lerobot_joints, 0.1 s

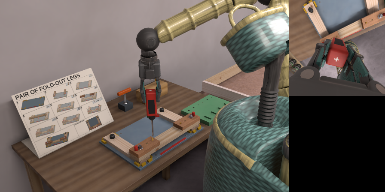R joints 147 18 61 114 139 69 101, 532 73 289, 0 0 -100, -50 -86 0, 42. Torso joints 504. Camera -418 644 862, 77 -44 -46, -52 -85 -5
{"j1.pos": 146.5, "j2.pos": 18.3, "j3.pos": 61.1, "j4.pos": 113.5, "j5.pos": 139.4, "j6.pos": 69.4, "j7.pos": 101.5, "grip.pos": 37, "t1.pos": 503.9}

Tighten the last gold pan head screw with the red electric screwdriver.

{"j1.pos": 146.2, "j2.pos": 18.1, "j3.pos": 60.8, "j4.pos": 113.7, "j5.pos": 139.1, "j6.pos": 68.8, "j7.pos": 101.6, "grip.pos": 28, "t1.pos": 504.0}
